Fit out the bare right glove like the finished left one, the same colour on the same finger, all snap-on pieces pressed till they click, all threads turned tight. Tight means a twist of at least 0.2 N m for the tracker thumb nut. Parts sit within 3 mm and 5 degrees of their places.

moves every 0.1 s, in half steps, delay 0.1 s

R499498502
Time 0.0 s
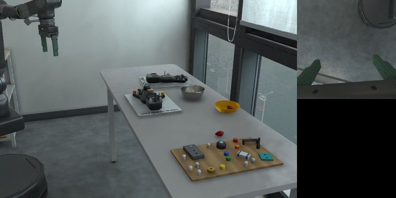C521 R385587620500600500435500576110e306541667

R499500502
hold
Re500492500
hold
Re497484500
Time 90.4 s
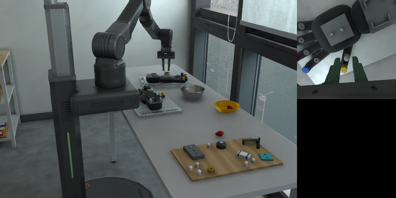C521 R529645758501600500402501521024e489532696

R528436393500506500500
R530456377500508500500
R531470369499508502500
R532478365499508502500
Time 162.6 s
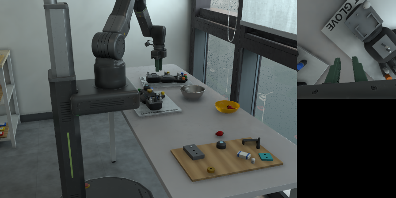C521 R517637716500600500552500586023e483502677

R569498379
R568498378
R566500376
R564500375
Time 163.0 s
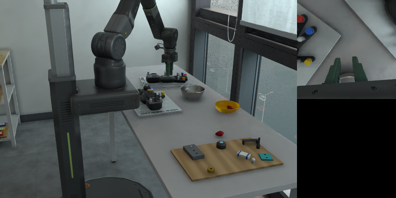C521 R532636691500600500552500586023e495497666

R563500374
R560502374
R558502373
R558502373
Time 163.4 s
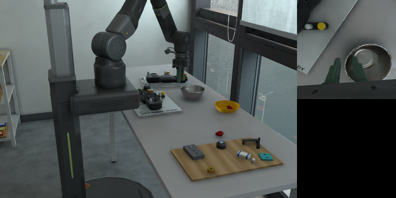C521 R545637664500600500552500586023e507494653

R557504372
R555504371
R554504369
R553506371
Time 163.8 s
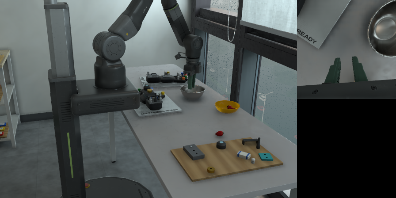C521 R557638637500600500552500586023e519494638

R551506370
R549506369
R547508369
R547508369
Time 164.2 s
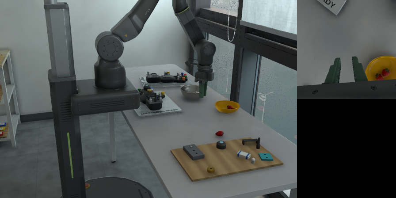C521 R567639609500600500552500586023e528496620

R545508368
R542508368
R542508368
R539508368
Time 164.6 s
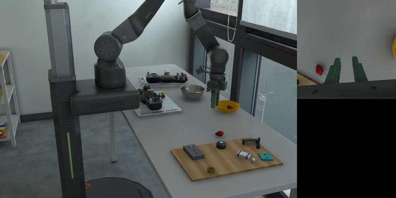C521 R576641581500600500552500586023e535501601

R538508367
R535510367
R533510366
R531510367
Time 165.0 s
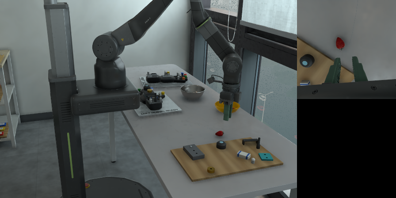C521 R584644552500600500552500586023e539508583

R529512365
R526512366
R525514367
R522514375
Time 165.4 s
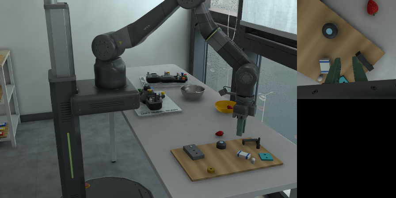C521 R591647520500600500552500586023e542522561

R520516386
R515514410
R508516438
R503512464
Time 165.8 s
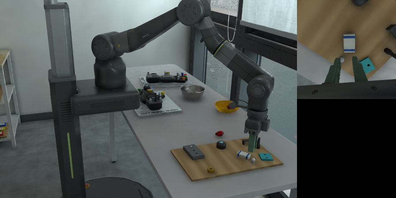C521 R595650501500600500552500586023e542532552

R501508486
hold
R499500502
hold
hold
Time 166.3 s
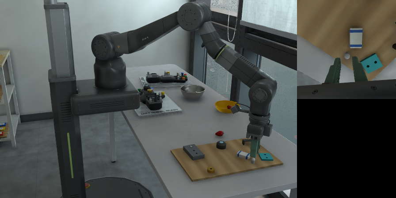C521 R595652498500600500552500586023e543536549

hold
hold
R498498503
R496498505
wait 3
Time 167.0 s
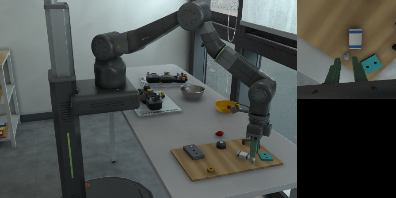C521 R595652498500600500552500586023e543536549

R499514502
R499528502
R496532502
R497524500
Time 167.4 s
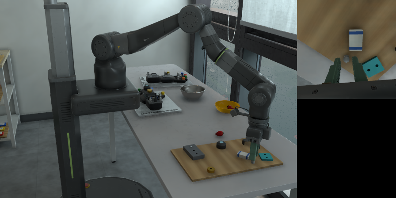C521 R595656498500600500552500586023e543538549

R497514500
R499508502
hold
hold
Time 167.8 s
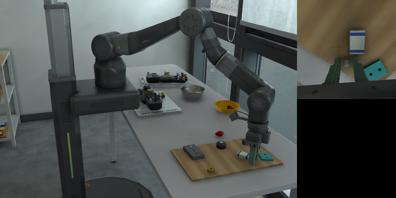C521 R595660498500600500552500586023e544541548

hold
R497498500500500500476
hold
hold
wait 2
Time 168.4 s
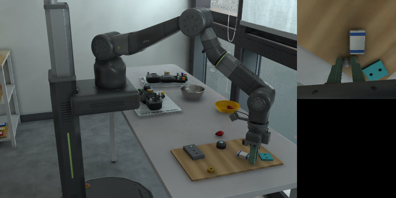C521 R595660498500600500552500586013e544541548

hold
R498482503500498500500
R498456509500492500500
R494444536501488498500
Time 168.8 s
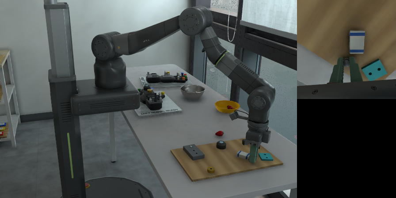C521 R595658498500600500551500586011e544541549

R488452584500488500500
R482466620500486500500
R478474635500484500500
R474480637500484500500
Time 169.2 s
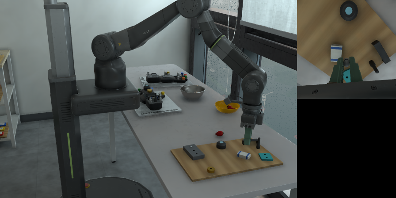C521 R593649517500600500542500591011e542526558

R473484639500482500500
R470486639502480501500
R469486638502480501500
R467486637500480500500
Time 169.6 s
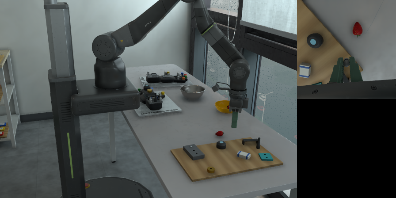C521 R587646547500600500529500596011e541513575

R465488635500478500500
R463488636503478500500
R460490636503478500500
R458490635500476500500
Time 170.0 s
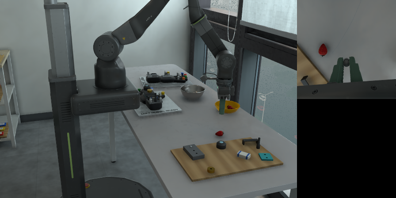C521 R579643579500600500511500599011e537503598

R457490634500476500500
R454490634502476501500
R452492633502476501500
R451494631502476501500
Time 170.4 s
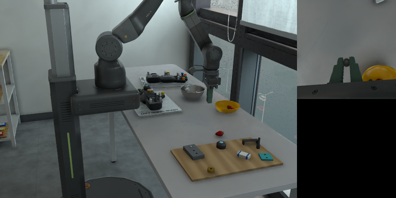C521 R571642604500600499495501600011e533500612

R448492632503476500500
R446492631501476498500
R443494628500476500500
R442494627502474501500
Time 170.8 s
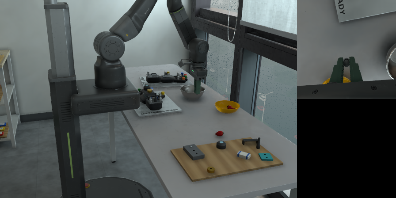C521 R558640635500600499476501597011e522496636

R440494628502476501500
R439496627502476501500
R437496626502476501500
R434496624503476500500
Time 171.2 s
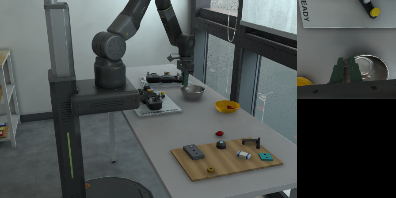C521 R547640659500600499460501592011e513496648

R431496624503478500500
R430498623502478501500
R431498621502480501500
R428498619502480501500
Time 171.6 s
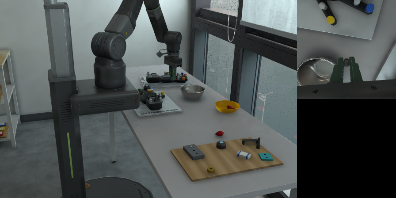C521 R530639689500600500444500583011e497497666

R425498619500480500500
R422500617500482500500
R420502615502482501500
R424504608502484501500
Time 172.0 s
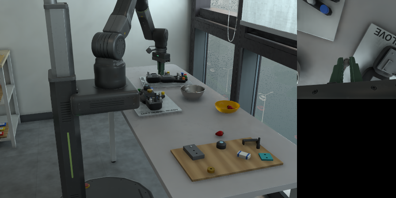C521 R516639711500600499434501576011e486500674

R431504595502486501500
R444506575502486501500
R459510552502488501500
R477512530502492501500
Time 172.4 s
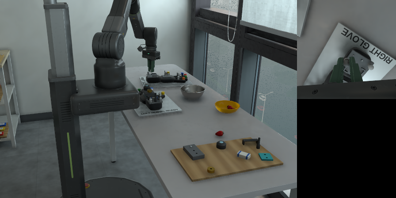C521 R503641730500600500427500568011e476506683

R491506511
R498504499500498500500
hold
hold
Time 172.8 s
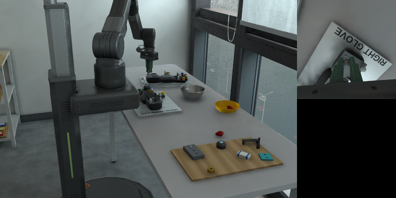C521 R501643732500600500425500566011e474508685

R500498500
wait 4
R500498497
R501500496
R502500494
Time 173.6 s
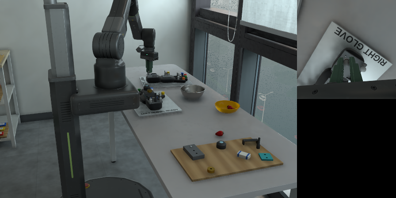C521 R501643732500600500425500566011e474508686

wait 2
R498498499
R498500499
R498510499
R500522497
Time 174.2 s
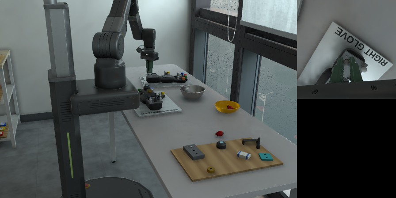C521 R501643732500600500425500566011e474508686

R500522497
R500518497
R498518499
R498520499
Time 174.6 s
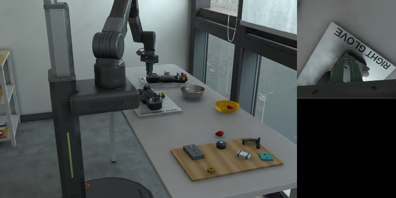C521 R501647732500600500425500566011e475511688

R498520499
R498524499
R498526499
R500524497
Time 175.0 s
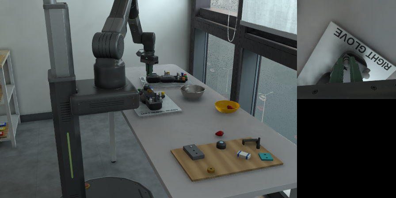C521 R501648732500600500425500566012e475513689

R500510497
R500498497500500500500
R500494497
hold
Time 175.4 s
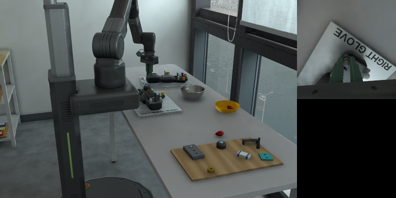C521 R501648732500600500425500566011e475512688

hold
R500498497
hold
hold
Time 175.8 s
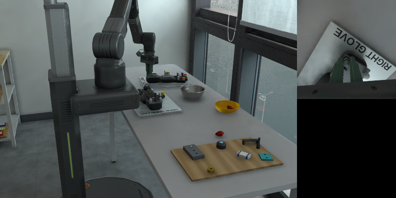C521 R501648732500600500425500566011e475512688

hold
R500498497500500500525
hold
hold
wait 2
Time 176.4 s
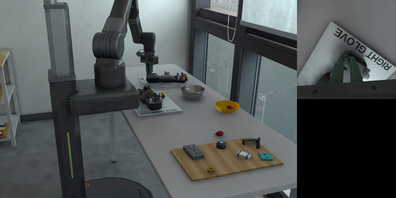C521 R501648732500600500425500566019e475512688

hold
R500488497500502500500
R501462496500506500500
R516444480500510500500
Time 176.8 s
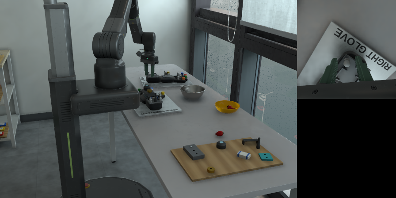C521 R501647732500600500425500566036e475510686

R541452444500514500500
R565468411500516500500
R575480394500516500500
R578488391500518500500
